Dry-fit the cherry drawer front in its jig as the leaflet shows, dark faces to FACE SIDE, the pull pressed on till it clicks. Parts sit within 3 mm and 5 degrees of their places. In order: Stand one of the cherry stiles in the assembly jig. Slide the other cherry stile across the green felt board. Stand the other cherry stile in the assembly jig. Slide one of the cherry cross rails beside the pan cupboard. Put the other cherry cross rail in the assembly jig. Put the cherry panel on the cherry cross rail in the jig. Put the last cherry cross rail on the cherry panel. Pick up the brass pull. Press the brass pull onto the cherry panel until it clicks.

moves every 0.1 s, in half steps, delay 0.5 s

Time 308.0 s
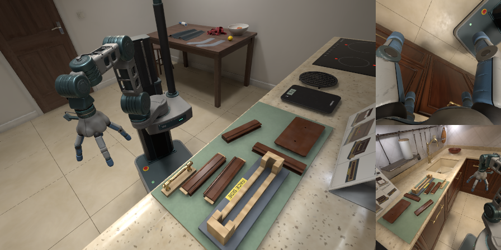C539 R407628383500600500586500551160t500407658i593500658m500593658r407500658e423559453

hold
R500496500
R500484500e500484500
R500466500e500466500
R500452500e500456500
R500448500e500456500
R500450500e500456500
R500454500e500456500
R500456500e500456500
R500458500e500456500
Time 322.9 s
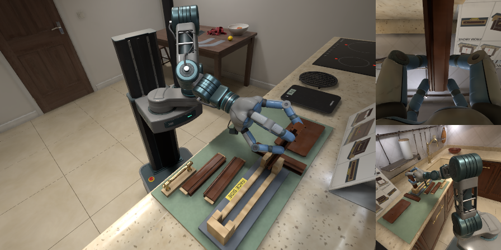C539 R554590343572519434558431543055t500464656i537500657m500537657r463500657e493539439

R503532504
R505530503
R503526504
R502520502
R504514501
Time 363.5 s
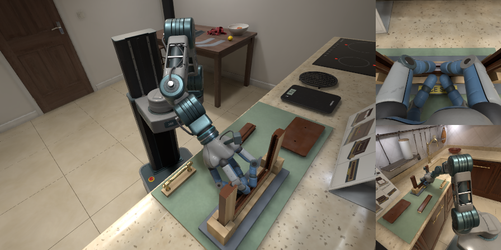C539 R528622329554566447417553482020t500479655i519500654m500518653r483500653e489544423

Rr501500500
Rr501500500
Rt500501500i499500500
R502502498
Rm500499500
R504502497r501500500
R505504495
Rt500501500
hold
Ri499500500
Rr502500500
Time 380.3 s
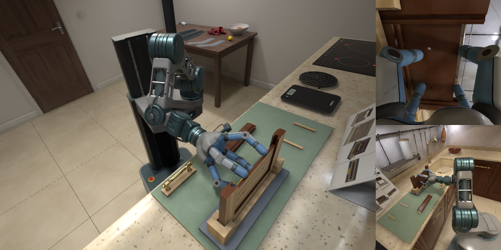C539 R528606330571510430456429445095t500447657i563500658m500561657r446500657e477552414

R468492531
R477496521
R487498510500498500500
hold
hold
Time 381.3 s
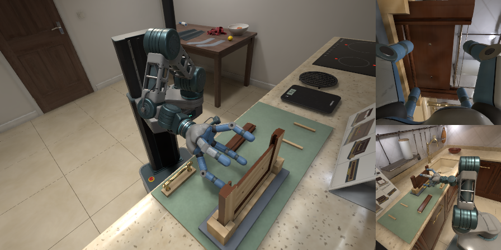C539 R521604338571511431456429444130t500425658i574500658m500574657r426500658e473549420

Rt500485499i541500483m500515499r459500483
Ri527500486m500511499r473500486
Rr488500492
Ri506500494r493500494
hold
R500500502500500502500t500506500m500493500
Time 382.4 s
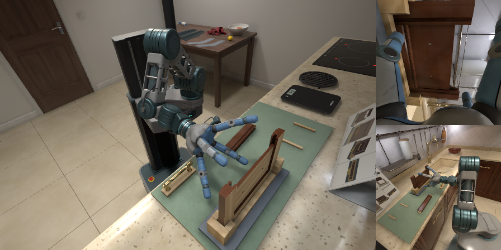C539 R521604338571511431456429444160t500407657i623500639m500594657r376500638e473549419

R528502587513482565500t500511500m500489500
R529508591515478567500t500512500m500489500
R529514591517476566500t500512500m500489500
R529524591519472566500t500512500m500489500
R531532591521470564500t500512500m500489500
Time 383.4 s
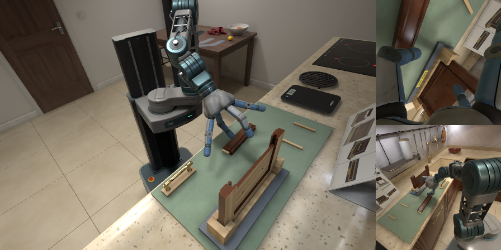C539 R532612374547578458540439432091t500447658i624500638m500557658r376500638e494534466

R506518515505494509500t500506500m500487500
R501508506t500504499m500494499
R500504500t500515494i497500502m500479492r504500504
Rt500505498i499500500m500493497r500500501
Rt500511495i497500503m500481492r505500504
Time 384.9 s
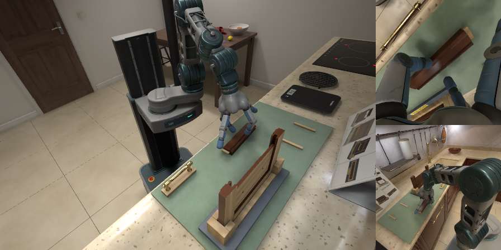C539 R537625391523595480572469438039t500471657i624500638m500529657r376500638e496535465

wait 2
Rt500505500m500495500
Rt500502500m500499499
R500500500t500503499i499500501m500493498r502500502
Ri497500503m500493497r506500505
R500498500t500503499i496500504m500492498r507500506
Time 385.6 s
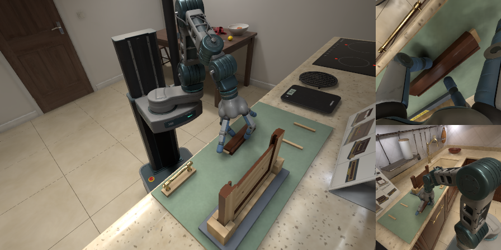C539 R536629390523595480572469438039t500471657i624500638m500529657r376500638e497535463

R500492500t500503499i495500504m500494498r506500505
R500482498500502500500t500504499i495500504m500494498r507500505
R497468494499512496500t500505498i495500504m500493497r507500505
R492458489503524490500t500506498i493500505m500492497r507500505
R487452478503540479500t500506498i493500505m500490496r507500505
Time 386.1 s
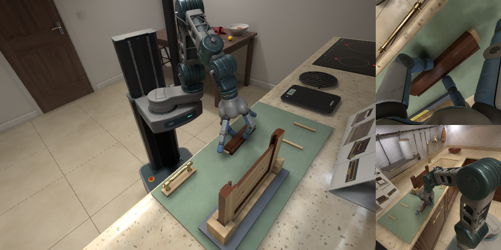C539 R536629391524595480572469438030t500474656i622500640m500524656r379500641e497535463

R482452470504556473500t500506497i493500505m500489495r507500504
R479454467507568465500t500507497i493500505m500487494r506500503
R477456463511572460500t500508497i493500504m500485493r505500503
R474460459514574456500m500484492r506500503
R474460459516574453500i496500502r506500503
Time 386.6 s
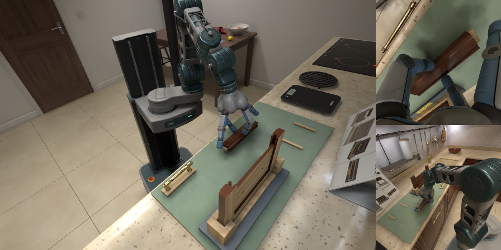C539 R536622389526594478562466429027t500476656i614500646m500522656r389500648e496535466

R474460461518572451500i495500503
R476460461519568449500i494500503r503500502
R478462457521566447500
R481462452523564444500
R485460450526562442500
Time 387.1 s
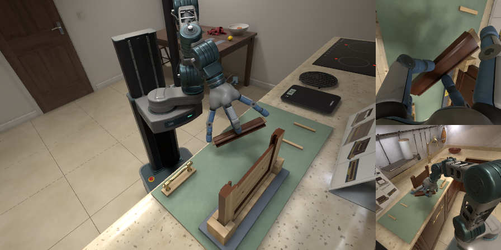C539 R530609378540584464487466407026t500477656i604500652m500522656r399500654e494534468

R490460445528560440500
R494460440528558440500
R497460438530554437500
R499460437531550435500
R499462437533548433500
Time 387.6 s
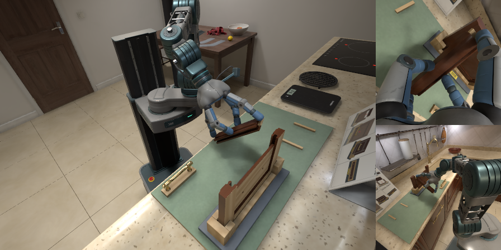C539 R525600368551572452432500427026t500477656i598500655m500522656r401500656e494534465

R499462437535544433500
R500462439535540431500
R502468439533536435500
R506474443529530444500
R514484452522522457500
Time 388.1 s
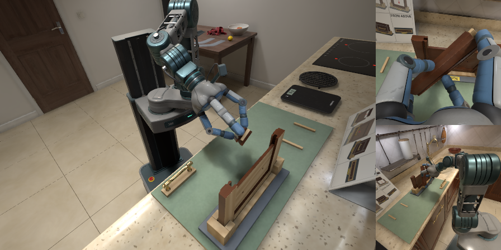C539 R524589351560555442423558474026t500477656i598500656m500522656r401500656e492534454

R515496462514514470500
R515504474506508485500
R512506484
R507504495500500498500
R502502500i499500500m500483491
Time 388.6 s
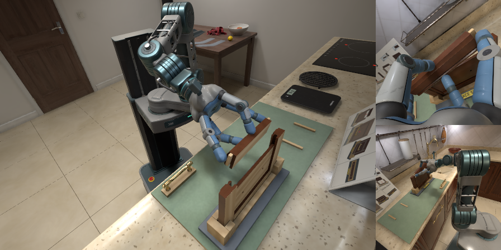C539 R525580336566537435465592517026t500477656i598500656m500522656r401500656e487535441

hold
hold
R500500500
Rt500506498i508500496r494500497
Rr492500496
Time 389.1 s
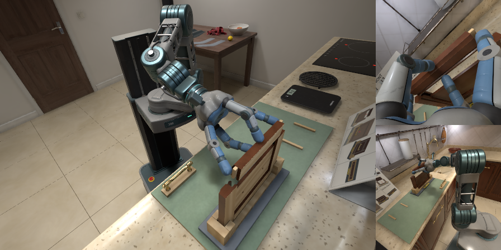C539 R528581331567534434476594523026t500477656i598500656m500522656r401500656e486536435

Ri508500496r492500496
Ri507500496r494500496
Ri507500495
Ri507500495r497500498
Ri507500495r495500496
Rt500507497i507500495m500483492r494500496
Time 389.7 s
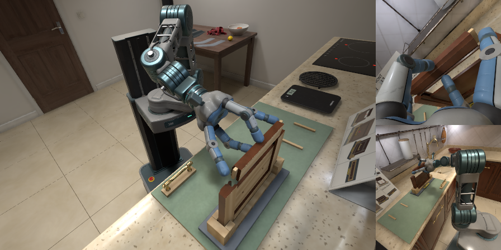C539 R528581330567533434476594523026t500477656i604500653m500522656r396500653e486536435

hold
hold
R498502500498500498500
R496506499495500495500e499510494
R494512499493500493500
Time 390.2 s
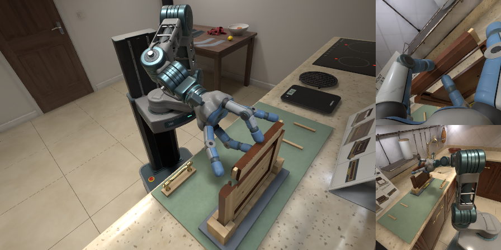C539 R528581330567533434476594523027t500476656i613500646m500522656r389500649e486536435

R496518503493500493500
R496520499495500495500
R498520498
R498520500
R500522502
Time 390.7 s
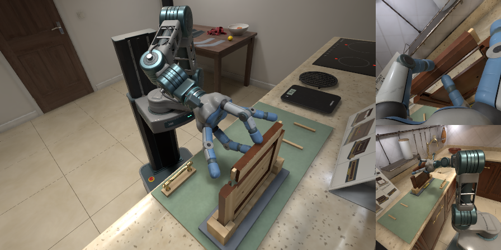C539 R528581330568530433478595521026t500477656i617500643m500522656r385500646e486537435

R500524500
R500522500
R500520500
R500520500
R500516500
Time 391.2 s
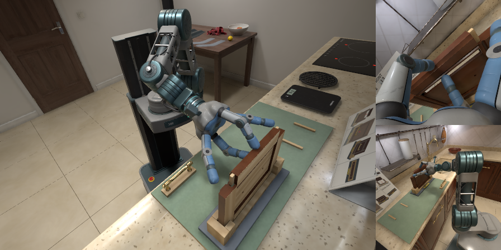C539 R527587330569527432481596518026t500477656i617500643m500522656r385500646e484539431

R498510500
hold
R500502500
hold
hold
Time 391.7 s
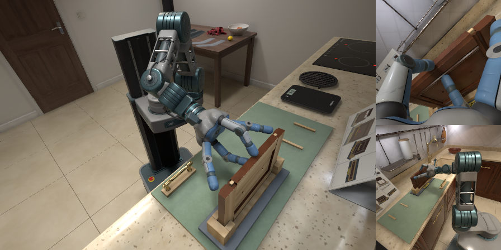C539 R527593330569527432481596518026t500477656i617500643m500522656r385500646e483540429

hold
Rt500503498i503500497m500491496r499500499
Rt500499500i499500500m500499500r501500500
Rt500498500i499500501m500502500r500500501
Rt500496500i499500501m500505500
Rt500492500i502500499m500510500r497500498
Rt500493501i504500498m500509501r494500495
Ri505500496r494500495
Rt500498501i504500497m500503501r495500495
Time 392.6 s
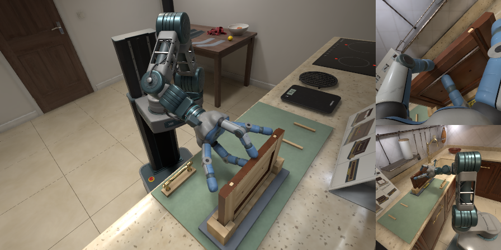C539 R527593330569527432481596518027t500476656i618500642m500522656r385500646e483540428

R496500503r496500496
R489498510i502500498r497500497
R478494519i501500499m500501500
R468490531
R466488533r499500499
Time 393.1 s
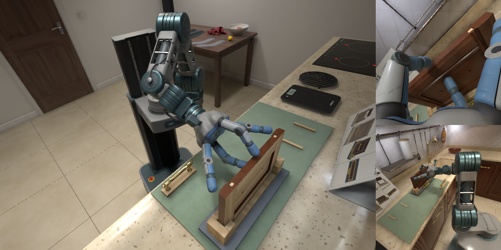C539 R527593330569527432481596518045t500467657i622500640m500532657r380500642e483540428

R471490526
R482494517
hold
hold
hold
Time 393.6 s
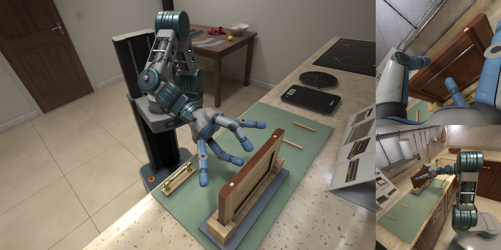C539 R522592335569527432481596518047t500467657i624500638m500533657r377500639e482539433

Rt500496500m500504500r504500503
Ri493500506m500508502r507500506
Rm500508502
Ri493500506m500508501r507500505
Ri493500505m500508501r507500505
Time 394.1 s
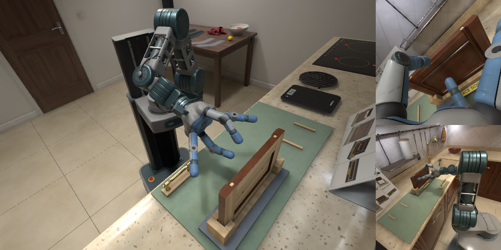C539 R519591338569527432481596518047t500467657i624500638m500533657r376500638e482538434

Ri493500505m500508501r507500505
Ri493500505m500508501r507500505
Ri493500505m500508501r507500505
Ri493500505m500508500r507500504
Ri493500504m500508500r508500504
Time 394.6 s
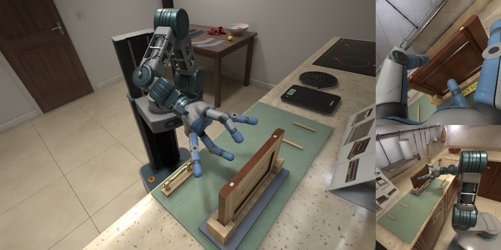C539 R519591338569527432481596518060t500463657i617500644m500542659r384500645e482538434

Ri492500504m500508500r508500504
Ri492500504m500508500r508500504
Ri492500504m500508500r508500504
R492502503502500502500i479500508m500521497r521500508
R479504507507500505500i479500508m500521497r521500507
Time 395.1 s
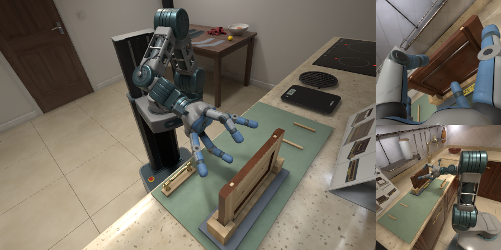C539 R519591338569527432481596518072t500463657i607500652m500554660r395500652e482538434

R456506514512500513500i478500507m500521496r522500506
R434510521519500520500i478500505m500521494r522500504
R415518528526500527500i478500503m500520493r522500503
R399528532533500532500i478500502m500516494r522500501
R393540533535498534500i478500501m500512495r522500500
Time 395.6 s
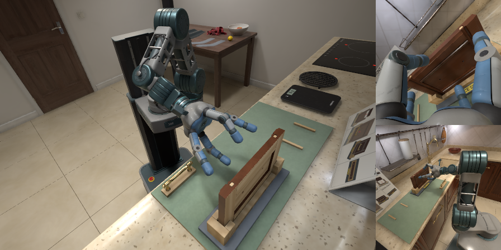C539 R518591339568528433480596519089t500463657i589500660m500571659r412500659e482538434

R393552533533498534500i478500499m500509496r518500499
R405562531530500530500i481500498m500507497r514500498
R419568527528500526500i487500498m500506497r510500497
R438566521521500521500i490500497m500505498r508500497
R458560514514498514500i492500497m500505498r507500497
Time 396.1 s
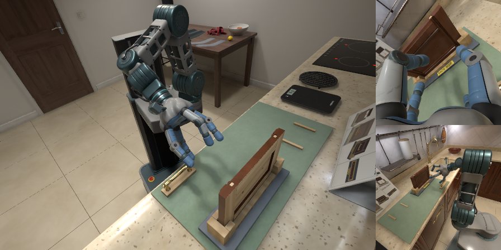C539 R498597346559555441461584538118t500463657i557500666m500600651r444500665e481536438

R477548509509500509500i493500497m500505498r507500497
R490534503i494500497m500505497r507500496
R498518500i494500497m500506496
R500508502i494500496
Ri495500497
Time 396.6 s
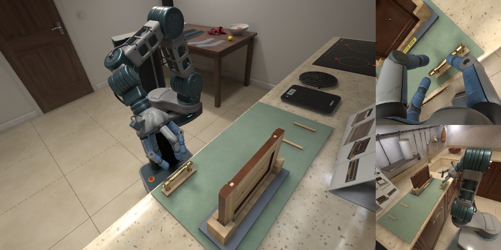C539 R476613353545578457444562555128t500463657i533500664m500610647r464500662e477536434

hold
hold
R503508495493500495500e490510499
R509518493488500487500
R511528490481500482500
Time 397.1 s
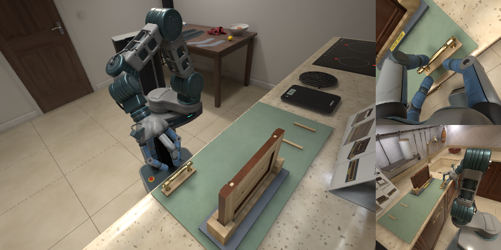C539 R474620354542581459442559557135t500463657i524500659m500617643r472500657e475537433

R512532486479500479500
R512528486479500479500
R511518488483500482500
R509508493488500489500
R505502495495500495500
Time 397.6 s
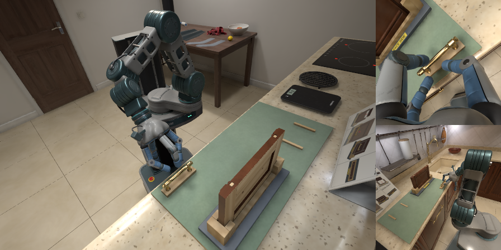C539 R476623352548574453447567552136t500463657i522500658m500618642r472500657e472539431

hold
hold
hold
Rt500514503
Rt500513503
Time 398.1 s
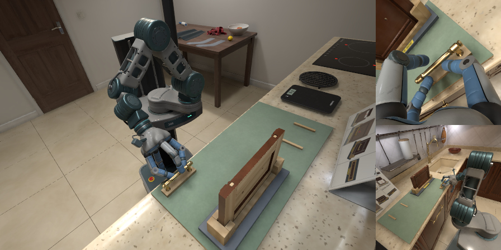C539 R478627350557561445456579542136t500463657i522500658m500618642r472500657e465543427

Rt500516501
Rt500521495
R500502500t500523494
Rt500523492i500500499
Rr500500501
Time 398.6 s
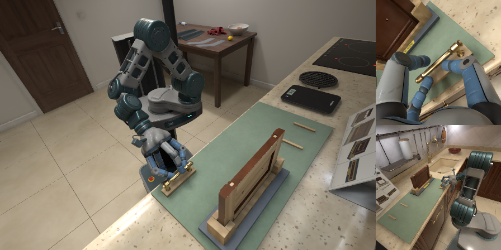C539 R479627349557561445456580542130t500469659i522500658m500618642r472500657e464543427

hold
hold
R502498498r499500501
R502488498
R502470500498500502500
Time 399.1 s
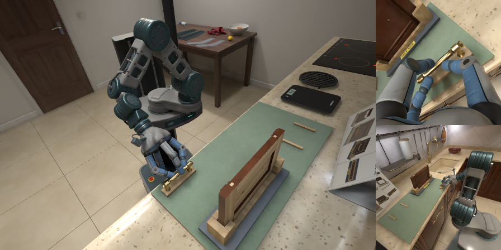C539 R478626350557560444457580542123t500476662i522500657m500618642r472500657e464543427

R500452502497496505500
R499442506489488512500
R497440510483478521500
R497442519472466534500
R497446525466456543500
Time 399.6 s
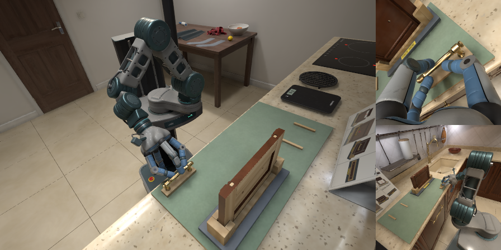C539 R479623349557560445456580542122t500477662i522500657m500618642r472500658e466542428

R500452526460446548500
R503456524459442552500
R512464514457440552500
R523474505457440552500
R535486493459438552500e517502518
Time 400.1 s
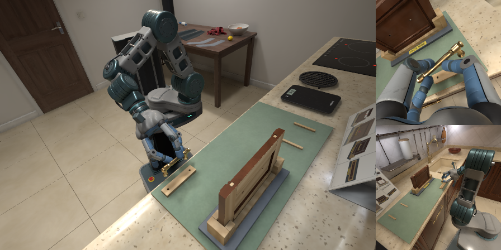C539 R478610353555563446435574519122t500477662i522500657m500618642r472500658e471539433

R546492484460436550500
R553496477460436550500
R555498472460436550500
R557500472460436550500
R557498474462434548500
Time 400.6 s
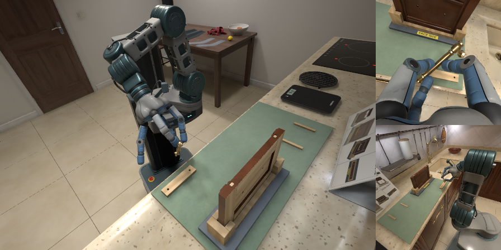C539 R481601356552569449416531456122t500477662i522500657m500618642r472500658e478536440

R555498474464432547500
R555500472464432545500
R557500472464432545500
R555500472464432545500
R553502475467436541500
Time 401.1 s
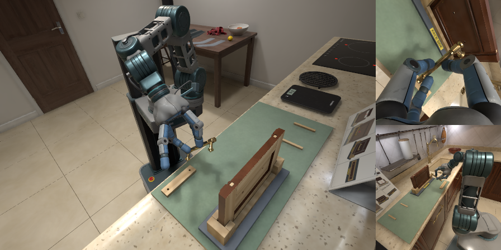C539 R497600350548575454462471412122t500477662i522500657m500618642r472500658e483538441

R551506473473442536500
R547512471479456527500e513522474
R542520470486470518500e513524474
R533524475491486509500e513514476
R525524476496496503500e509508481
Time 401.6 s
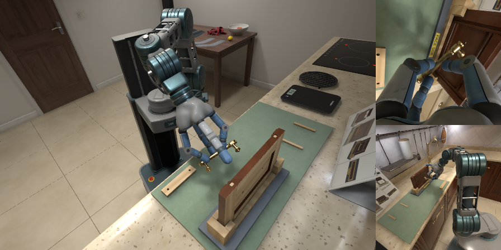C539 R511601342543580458533443425122t500477662i522500657m500618642r472500658e487540437

R518518481e506508485
R511510488e503510490
R505506495e502508498
hold
hold
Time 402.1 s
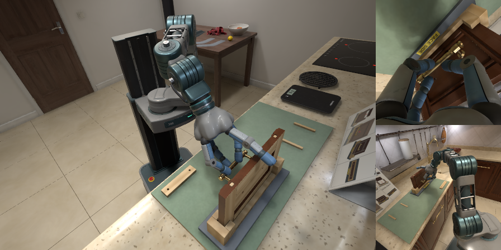C539 R520605336541582460559443443122t500477662i522500657m500618642r472500658e490543431

hold
hold
R500498498
R499494496500500502500
R501494492
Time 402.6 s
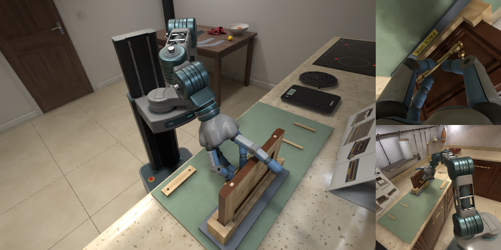C539 R523607334541582459558442443122t500477662i522500657m500618642r472500658e491545428

R505494489
R507496491
R507498493
R505498495
R503498495
hold
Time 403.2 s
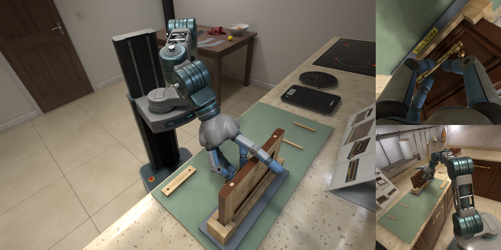C539 R523606332540582459559443443122t500477662i522500657m500618642r472500658e491546427

R502500498
hold
hold
Rt500528486i500500501m500487509r500500498
Rt500531484i500500502m500481512r499500498
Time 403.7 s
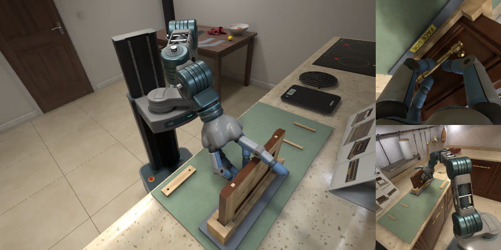C539 R524606331540582459559443443122t500477662i522500657m500618642r472500658e491546426

Rm500481512r499500497
Rt500531484i500500502m500480510
Rm500479508r500500499
Ri501500501m500481507r501500501
Ri502500500m500484505r502500502
Ri502500499m500479505r504500502
R502502498i502500498m500479505r505500502
